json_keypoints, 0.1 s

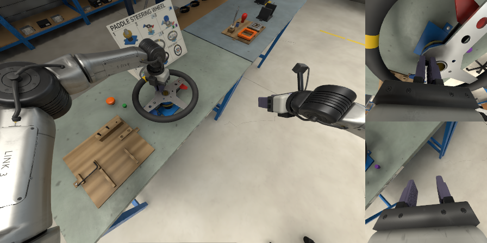R 507 -330 183, 63 13 -76, 20 -98 0, 44. L 636 109 117, 0 1 -100, -37 -93 -1, 9. Base. Head 0 63. Camera 223 0 565, 45 0 -89, 0 -100 0
{"right": {"points": [430.5, -345.3, 274.4, 500.0, -298.2, 182.9, 513.1, -360.9, 183.0]}, "left": {"points": [635.8, 108.2, 236.7, 630.6, 95.5, 116.6, 641.3, 122.1, 116.8]}, "base": [0.0, 0.0, 0.000], "head": [-0.001, 1.099]}

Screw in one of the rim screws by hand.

{"right": {"points": [430.6, -345.4, 274.6, 500.1, -298.3, 183.0, 513.2, -361.0, 183.1]}, "left": {"points": [635.6, 107.3, 236.7, 628.0, 101.7, 116.7, 643.8, 113.9, 116.8]}, "base": [-0.1, 0.0, 0.000]}
